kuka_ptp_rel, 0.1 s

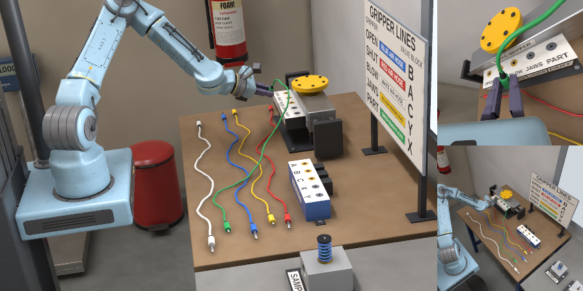R joints -68 54 -55 120 5 -44 -96, 614 238 146, 89 15 -43, -1 -93 -35, 13. Torso joints 509. Camera 370 -1591 870, 4 90 -43, 99 -9 -11

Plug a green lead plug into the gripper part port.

PTP_REL {A1 -0.15, A2 2.68, A3 -1.79, A4 -0.17, A5 2.42, A6 -1.38, A7 -2.07}
GRIP(0.4)
